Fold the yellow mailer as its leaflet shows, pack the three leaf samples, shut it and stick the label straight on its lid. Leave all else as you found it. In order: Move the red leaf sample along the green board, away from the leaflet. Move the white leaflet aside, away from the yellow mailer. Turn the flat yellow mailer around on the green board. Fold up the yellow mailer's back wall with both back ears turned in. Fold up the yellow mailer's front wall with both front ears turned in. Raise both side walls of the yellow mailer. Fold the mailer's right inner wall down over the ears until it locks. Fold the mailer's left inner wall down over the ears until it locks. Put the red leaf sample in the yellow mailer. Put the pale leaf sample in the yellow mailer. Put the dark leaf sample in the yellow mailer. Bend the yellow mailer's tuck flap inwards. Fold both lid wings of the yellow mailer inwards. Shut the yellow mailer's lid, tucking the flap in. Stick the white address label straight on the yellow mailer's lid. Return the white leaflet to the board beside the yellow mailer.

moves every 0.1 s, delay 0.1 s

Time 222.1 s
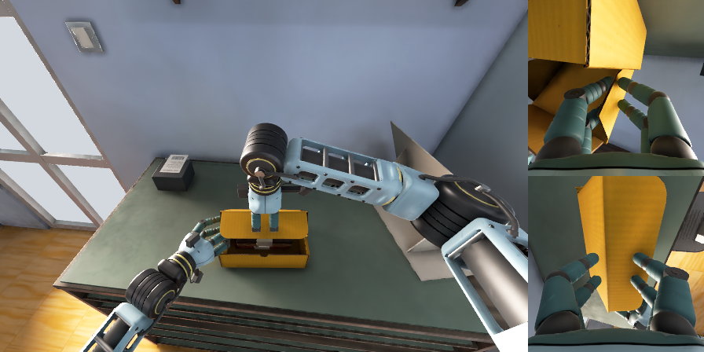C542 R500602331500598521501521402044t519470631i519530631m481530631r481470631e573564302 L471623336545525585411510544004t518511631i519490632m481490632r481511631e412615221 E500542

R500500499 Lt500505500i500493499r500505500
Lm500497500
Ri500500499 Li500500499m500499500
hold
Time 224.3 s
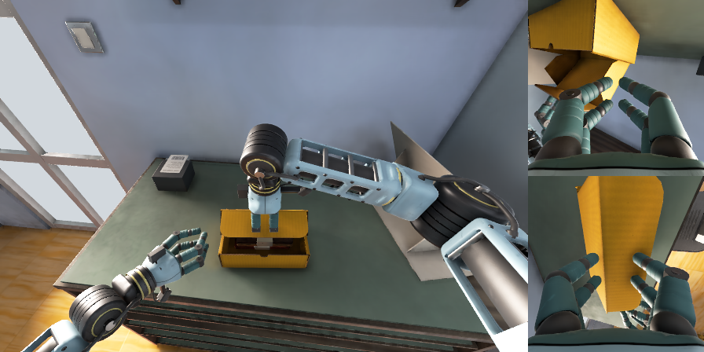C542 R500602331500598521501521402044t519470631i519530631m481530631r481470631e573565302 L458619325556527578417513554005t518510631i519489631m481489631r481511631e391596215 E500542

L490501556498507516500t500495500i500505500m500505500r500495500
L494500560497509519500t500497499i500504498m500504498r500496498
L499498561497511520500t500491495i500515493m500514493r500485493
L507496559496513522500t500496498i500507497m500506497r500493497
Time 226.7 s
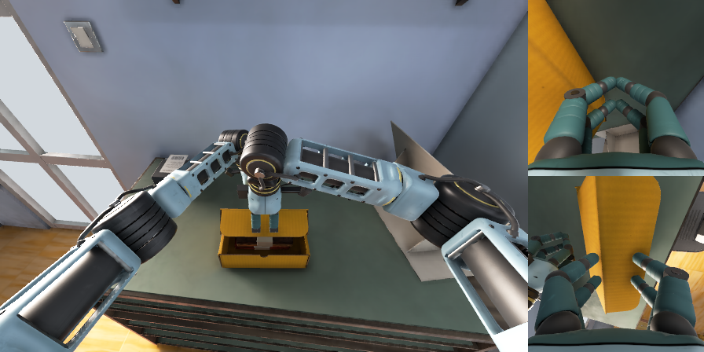C542 R500602330500598521501521402044t519470631i519530631m481530631r481470631e572564301 L500629372536593503524487596000t518506630i519493631m481493631r481506631e448573300 E500542

hold
Lr500497498
Ri500501500 Lt500498499m500503498
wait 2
L498506491i500503498
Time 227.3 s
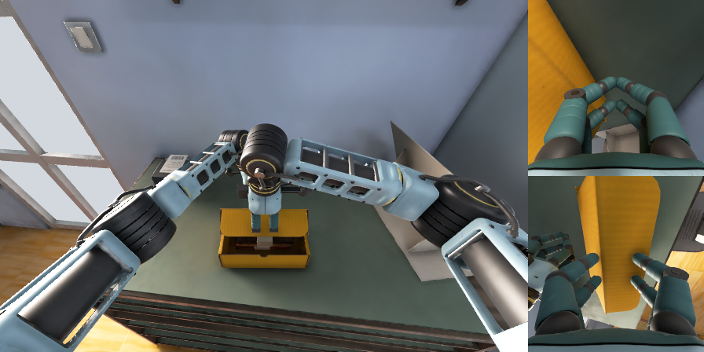C542 R500602330500598521501521402044t519470631i519530631m481530631r481470631e572564301 L501628372536593503524487596000t518506630i519493631m481493630r481506630e448573300 E500542

L498512484500499500500
L498514480
L498512482
L499507487
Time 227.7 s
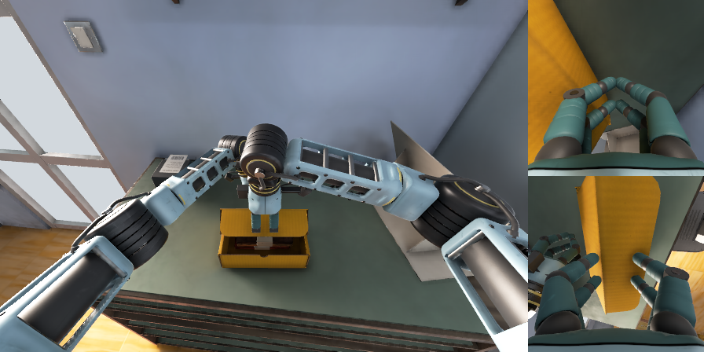C542 R500602330500598521501521402044t519470631i519530631m481530631r481470631e572564301 L500632368535593504524487596000t518506630i519493630m481493630r481506630e443578299 E500542

hold
hold
hold
hold
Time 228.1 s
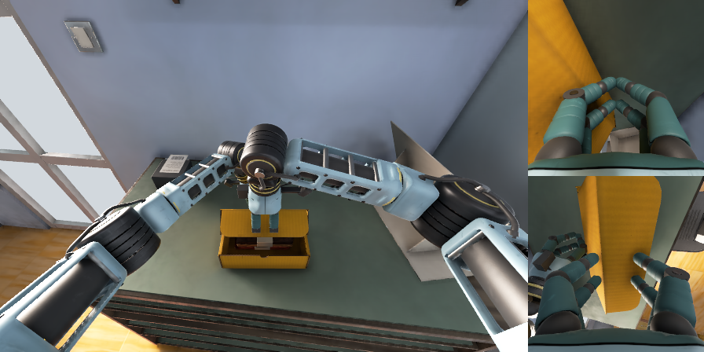C542 R500602330500598521501521402045t519470631i519531631m481530631r481470631e573564301 L500633366536593504523487596000t518506630i519493630m481493630r481506630e440580298 E500542

R500508493504501500500
R500516486507501500500
R500522481509501500500i500499500
R500525481509500500500
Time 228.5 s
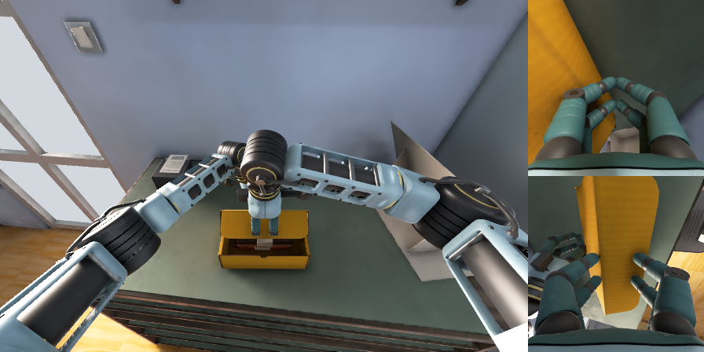C542 R500604329500597524500524403045t519470631i519531631m481530631r481470631e573565301 L500634365536593503523488596000t518506630i519493630m481493630r481506630e440580298 E500542

R500526484509500500500
R500527489509500500500
R500526497
R500523506503500500500r500501500
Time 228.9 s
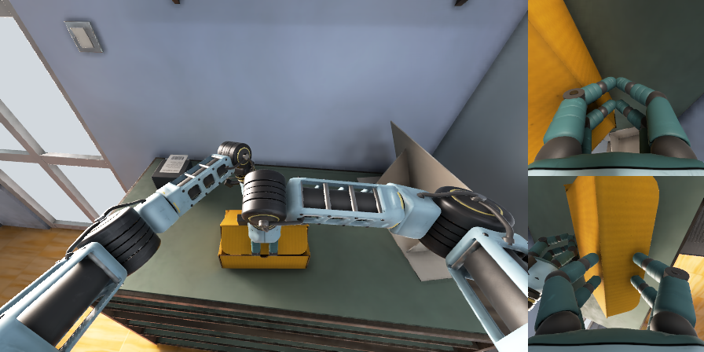C542 R500613324500594535500535406044t519470631i519530631m481530631r481469631e575570300 L500634366536593504523487596000t518506630i519493630m481493630r481506630e439581298 E500542

R501516516
R501509521
R500505517
R500502510m500497500 Lt500498499
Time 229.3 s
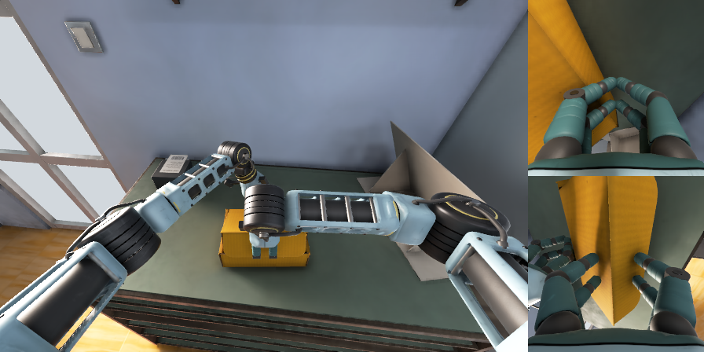C542 R500619328500593537500537407046t519470631i519532631m481532631r481470631e576572300 L500633366536593504524487596000t518507630i519494630m481493630r481506630e440580299 E500542

Rt500501500i500497500 Li500502499
Ri500496500m500496500
Lt500498499
Rm500495500
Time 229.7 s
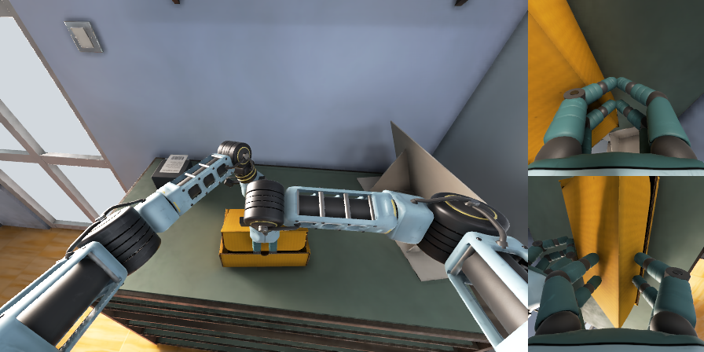C542 R500619330500593537500537407046t519470631i519532631m481532631r481470631e575572299 L500633366535593504524487596000t518507630i519494630m481493630r481506630e440580299 E500542

Rt500499500i500496499r500501499
Ri500496499m500495499
Ri500496499 Lt500498499i500501499
hold
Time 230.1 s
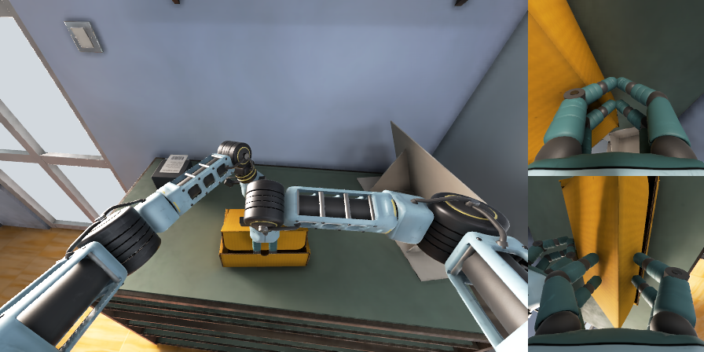C542 R500619330500593537500537407045t519470631i519530631m481531631r481470631e575572299 L500633366535593504524487596000t518507630i519494630m481493630r481506630e440580299 E500542

Rt500501499
Rt500501500 Lt500499500
R500500502501499500500r500501501
R501502504
R501505503500498500500 Lt500498499
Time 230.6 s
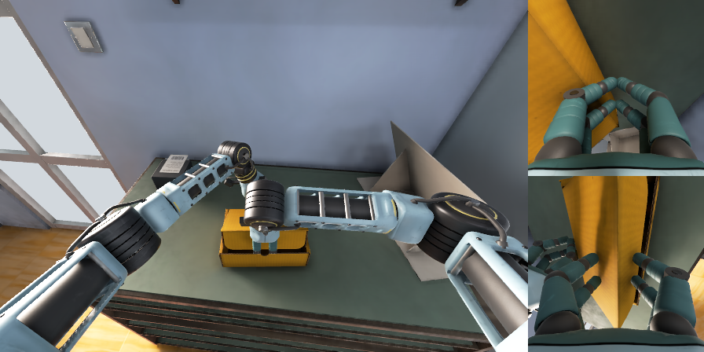C542 R500619330500593537500537407044t519470631i519530631m481530631r481470631e576572299 L500633366535593504524487596000t518508630i519494629m481493630r481506630e440580298 E500542

R501509500i500497500
R501513497
R500516496499500500500
R500513497493501500500
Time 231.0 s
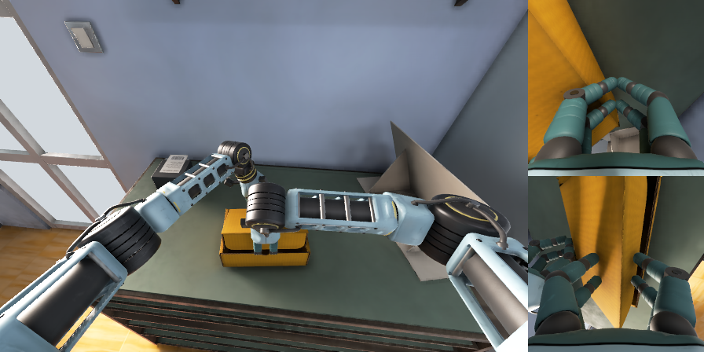C542 R500622330499593538502538407044t519470631i519531631m481530631r481470631e576573299 L500633366535593504524487596000t518508630i519495629m481493630r481506630e440580299 E500542

R501508499485501500500
R501506500477500499500r500499501
R500507501471500499500
R500510502468500500500 Lt500499499m500503499
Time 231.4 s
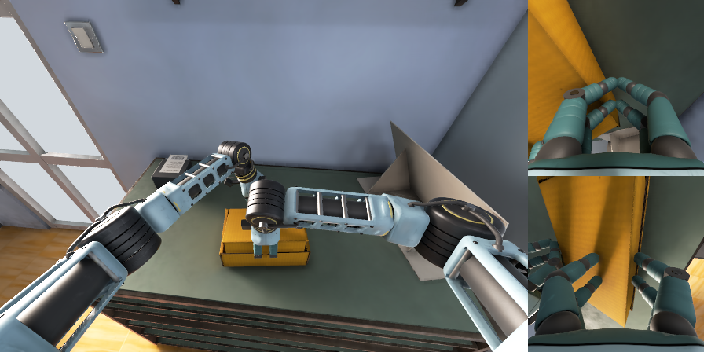C542 R500625329500597525502525403044t519470631i519531631m481531631r481471631e575574299 L500633366535593504524487596000t518508630i519495629m481493630r481506630e440580299 E500542

R499512502469500500500i500496499
R499509502477500500500m500495500r500498500
R499505500i500498500m500498500r500497500
Ri500502500m500502500
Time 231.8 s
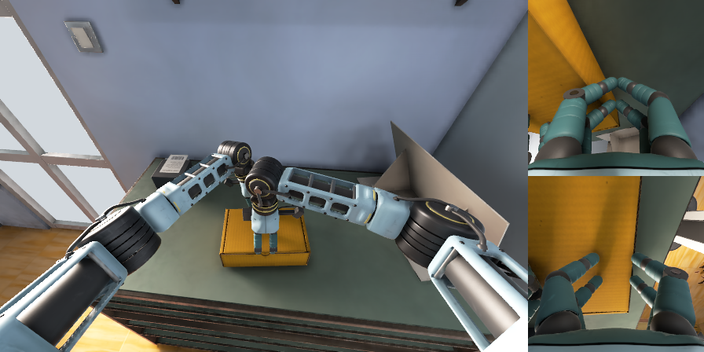C542 R500629329500600492502492400041t519470631i519528631m481528631r481472631e569575300 L500633366535593504524487596000t518508630i519495629m481493630r481506630e440580298 E500542

Lt500498500
Rm500503500r500498500
hold
R500496500t500511500i500490500m500490500r500510500 L499496501t500499500i500499500m500502499r500498499
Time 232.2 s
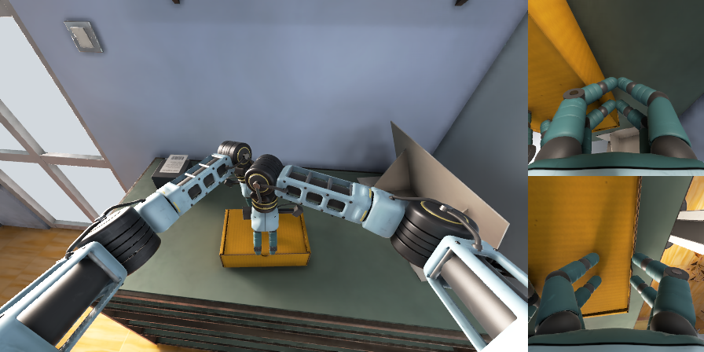C542 R500629329500599488502488401043t519470631i519529631m481529631r481470631e568576300 L500633365535593504524487596000t518508630i519495629m481493630r481506630e440580298 E500542

R500488500t500510498i500486497m500486497r500515497 L497489505t500505500i500494501m500497500r500504500
R500479499t500520493i500469489m500469489r500532489 L492478505500499501500t500512501i500487502m500490501r500511501
R501471498t500528486i500459476m500458476r500542476 L483467498499496505500t500513501i500486502m500487501r500513501
R501466498t500499502i500502502m500502502r500498502 L474459489498493509500t500508501i500490501m500490501
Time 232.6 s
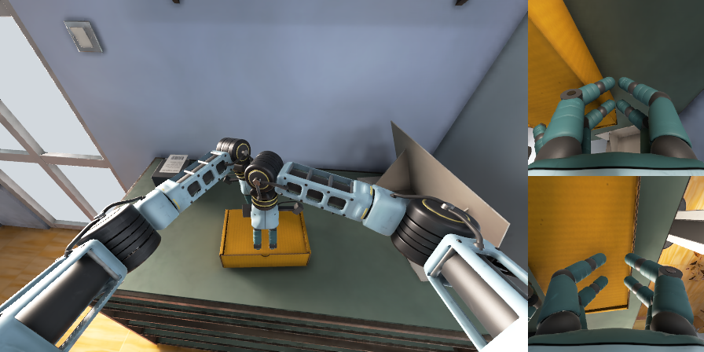C542 R500626329500599488502488401016t519483629i519515628m481515628r481485628e568574300 L499631367535594504523488596008t518513631i519489630m481490630r481510631e440579299 E500542

R500461499t500490506i500517508m500514507r500486507 L466455481497491511500i500496500m500495500r500505500
R500459499r500487506e499473506 L462452477497490512500t500499500m500499500
R500457499e499469506 L461451475496490512500i500501500
R500456499e500463505 L461451474496490513500
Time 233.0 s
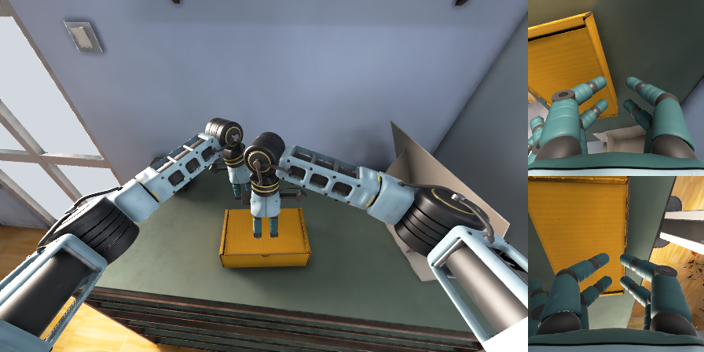C542 R500614329500599488502488401016t519483631i519515630m481516630r481484630e568568301 L489616362525597504515492598024t518520632i519480631m481481631r481519631e430575299 E500542

R500456499t500499500e499461504 L461451474497490513500r500499500e474476499
R501456499e499461502 L461451474497490513500i500501500e473466499
R500456499e498461500 L461451474498490513500m500501500e471457497
R500462499e498467499 L466458478498492511500t500499500i500501500e476460497
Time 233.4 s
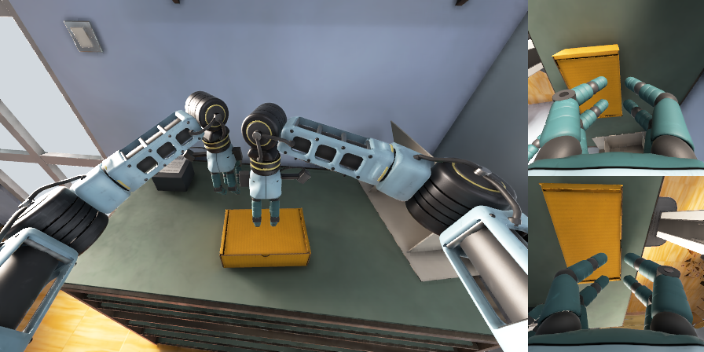C542 R500599329500599488502488401022t519481631i519519631m481519631r481481631e569556303 L476600354510599504504496600022t518519631i519481631m481481631r481519631e419567299 E500542

R500475498e498478499 L478473485498495507500e485472498
hold
hold
hold
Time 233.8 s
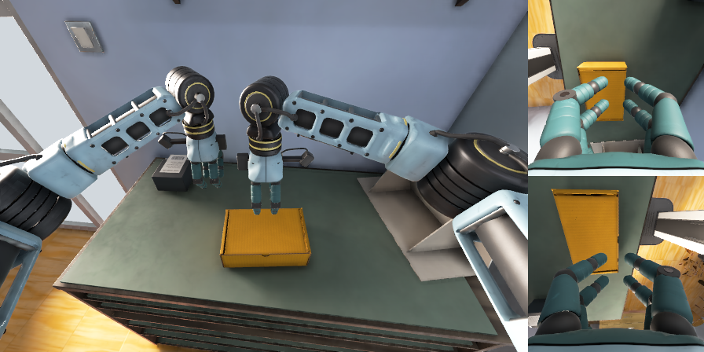C542 R500589329500599488502488401022t519481631i519519631m481519631r481481631e569547303 L467590349501600503498497600021t518518631i519482631m481482631r481518631e413557298 E500542

hold
hold
hold
hold
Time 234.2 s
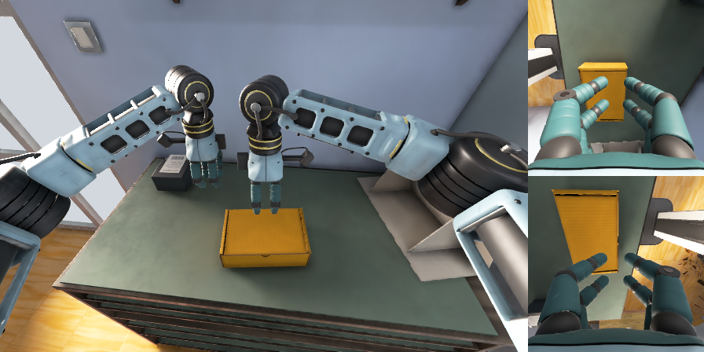C542 R500589328500599488502488401022t519481631i519519631m481519631r481481631e568547302 L466590349500600502497498600021t518518631i519482631m481482631r481518631e413557297 E500542

R501500499
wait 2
E505500
E524501
E554502
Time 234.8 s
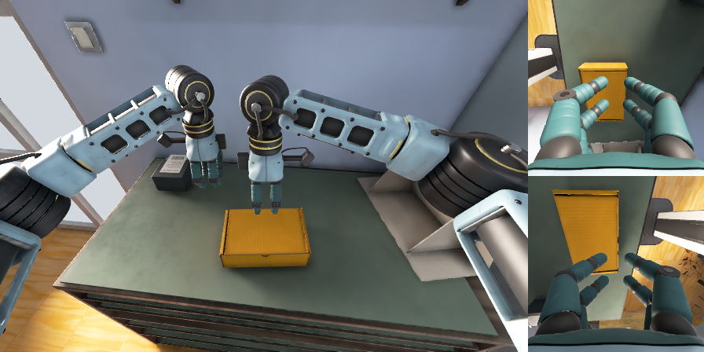C542 R501589329500599488501488401022t519481631i519519631m481519631r481481631e569547302 L467590349500600502498498600021t518518631i519482631m481482631r481518631e413557298 E500542

E588504
E617505
E638506
E648506
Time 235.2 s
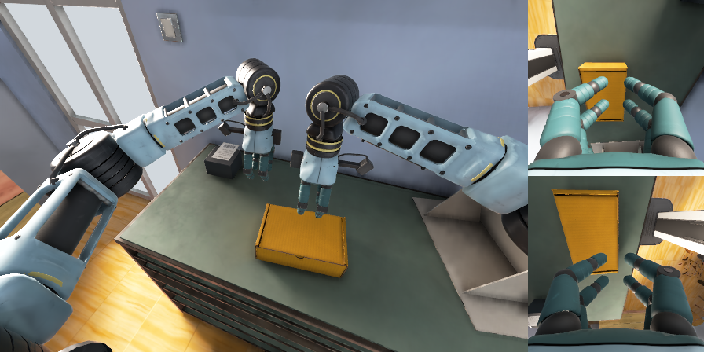C543 R531589323496599488470488405022t519481631i519519631m481519631r481481631e587546277 L505589353501600502529498596021t518518631i519482631m481482631r481518631e438556322 E519543

E646506
E633506
E609505
L499499499 E576503
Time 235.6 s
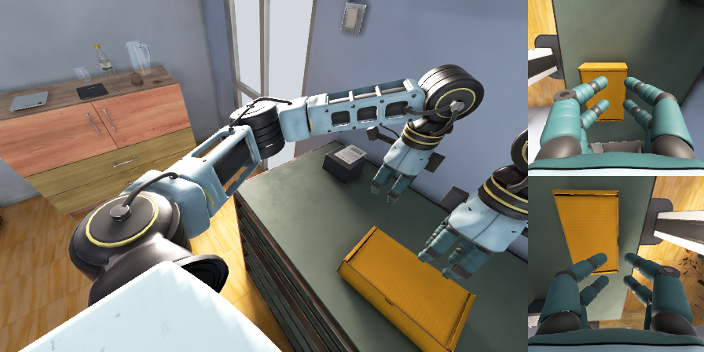C544 R580588287490599493420488441022t519481631i519519631m481519631r481481631e598546217 L576589327502600501580498560021t518518631i519482631m481482631r481518631e504556341 E555544

hold
hold
hold
hold
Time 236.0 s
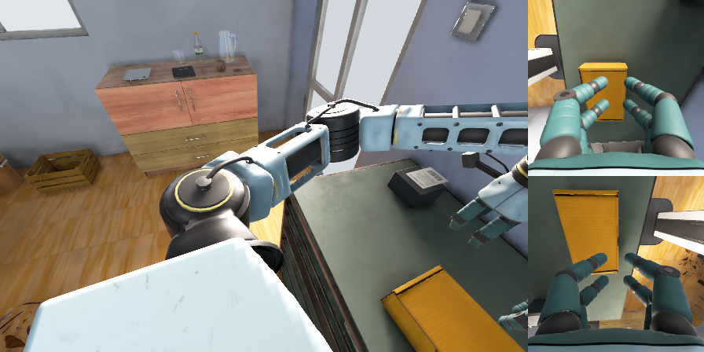C545 R591588265489599495408488463022t519481631i519519631m481519631r481481631e591546192 L598589304502600500593498538021t518518631i519482631m481482631r481518631e531556336 E569545

hold
hold
hold
B500502502
B501509510
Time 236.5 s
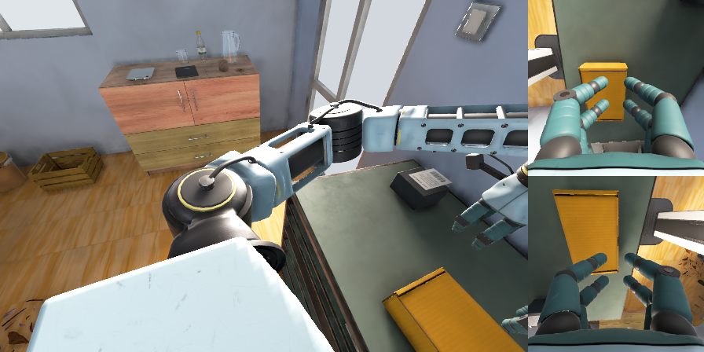C545 R592588265489599496408488464022t519481631i519519631m481519631r481481631e591546192 L599589304502600500593498537021t518518631i519482631m481482631r481518631e532556336 E570545

B503521523
B504534537
B505544548
B505552557
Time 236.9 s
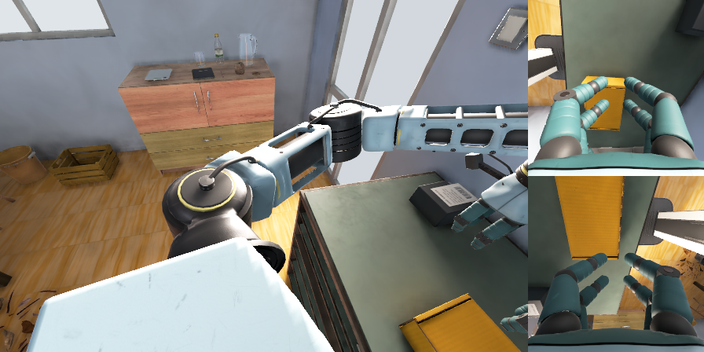C545 R591588266488599496408488464022t519481631i519519631m481519631r481481631e590546190 L598589305502600501593498537021t518518631i519482631m481482631r481518631e534556335 E570545

B505556562
B505558564
B505557563
B505553559
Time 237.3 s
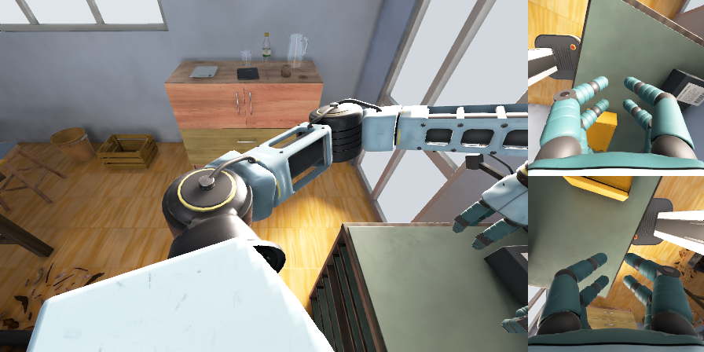C545 R591588264489599495408488464022t519481631i519519631m481519631r481481631e590546186 L598589303502600500593498537021t518518631i519482631m481482631r481518631e535556331 E570545

B505546551
B504537541
B503527530
B502514516
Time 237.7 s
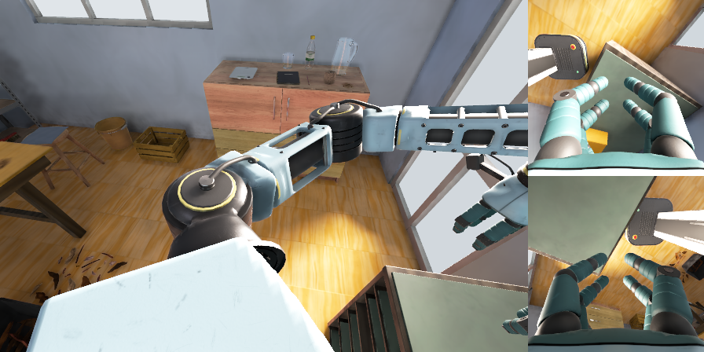C545 R592588264489599495408488464022t519481631i519519631m481519631r481481631e591546187 L599589303502600500593498537021t518518631i519482631m481482631r481518631e534555332 E570545

B503506508
B509508514
B518517528
B528528543
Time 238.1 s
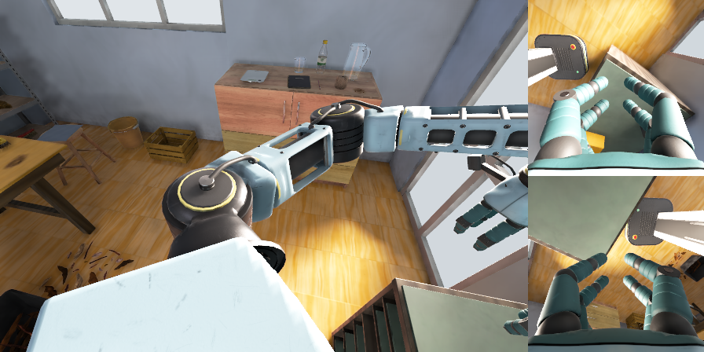C544 R592588265489599496407488464022t519481631i519519631m481519631r481481631e590546192 L599588304502600501593498537021t518518631i519482631m481482631r481518631e534556337 E570545

B535536555
B540542563
B541544567
B541544567
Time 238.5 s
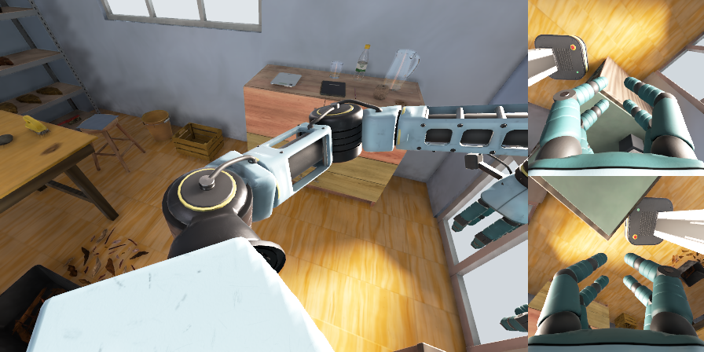C545 R592588265488599495408487464022t519481631i519519631m481519631r481481631e587546186 L599589304502600500593498537021t518518631i519482631m481482631r481518631e533556331 E570545

B539541563
B534535556
B527528545
B519520531
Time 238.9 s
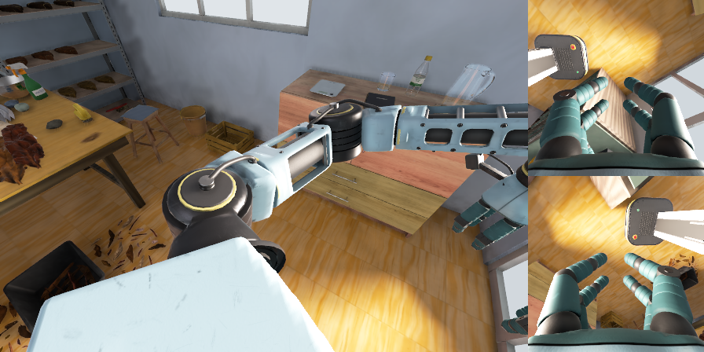C545 R591588264488599495408487464022t519481631i519519631m481519631r481481631e588546187 L598589303502600500593498537021t518518631i519482631m481482631r481518631e532555332 E570545

R498498494 B510510516
B505503507
B509500509
B518501518
